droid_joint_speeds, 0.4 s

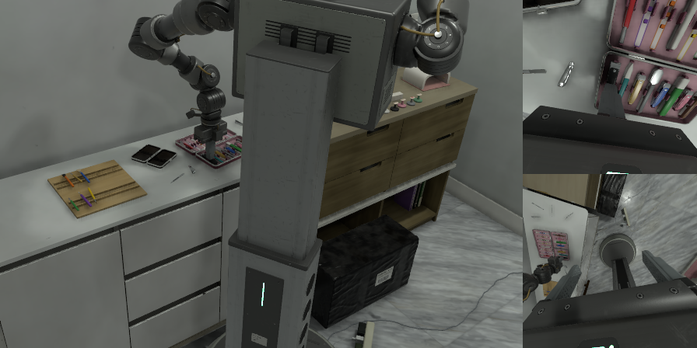R joints 139 -10 -132 102 -31 38 -156, 455 13 1272, 0 0 -100, 0 -100 0, 110. L joints 33 58 -80 94 -48 -29 1, 323 423 797, 0 0 -100, 94 -35 0, 0. Torso joints 925. Base. Camera -1187 -377 1828, 78 31 -54, 41 -91 6

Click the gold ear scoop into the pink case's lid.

[0.01, 0.02, 0.01, 0.04, 0.00, -0.02, 0.01, 0.00, -0.10, 0.38, 0.02, 0.38, 0.07, 0.00, 0.00, 0.88, 0.001, 0.000, 0.000, 0.000]
